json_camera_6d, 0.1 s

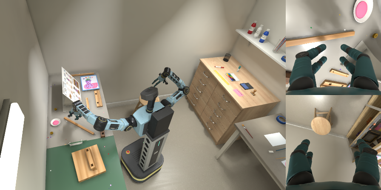R 169 -133 2065, -32 44 84, -80 35 -49, 112, tips 19 -66 131, 19 66 131, -19 66 131, -19 -66 131. L -644 200 1806, -36 53 77, -76 -64 8, 34, tips 19 25 131, 19 -25 131, -19 -25 131, -19 25 131. Base. Camera 1589, 12 -70 -70
{"right": {"position": [0.169, -0.133, 2.065], "rotation": [0.509, 0.825, -0.244, -0.799, 0.349, -0.489], "gripper": 0.112, "thumb": [0.019, -0.066, 0.131], "index": [0.019, 0.066, 0.131], "middle": [-0.019, 0.066, 0.131], "ring": [-0.019, -0.066, 0.131]}, "left": {"position": [-0.644, 0.200, 1.806], "rotation": [-0.539, 0.558, -0.631, -0.763, -0.641, 0.085], "gripper": 0.034, "thumb": [0.019, 0.025, 0.131], "index": [0.019, -0.025, 0.131], "middle": [-0.019, -0.025, 0.131], "ring": [-0.019, 0.025, 0.131]}, "base": [0.000, 0.000, 0.000]}

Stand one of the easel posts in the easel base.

{"right": {"position": [0.169, -0.133, 2.065], "rotation": [0.509, 0.825, -0.244, -0.799, 0.348, -0.490], "gripper": 0.112, "thumb": [0.019, -0.066, 0.131], "index": [0.019, 0.066, 0.131], "middle": [-0.019, 0.066, 0.131], "ring": [-0.019, -0.066, 0.131]}, "left": {"position": [-0.653, 0.199, 1.804], "rotation": [-0.259, 0.723, -0.640, -0.913, -0.399, -0.081], "gripper": 0.034, "thumb": [0.019, 0.025, 0.131], "index": [0.019, -0.026, 0.131], "middle": [-0.019, -0.025, 0.131], "ring": [-0.019, 0.026, 0.131]}, "base": [0.000, 0.000, 0.000]}
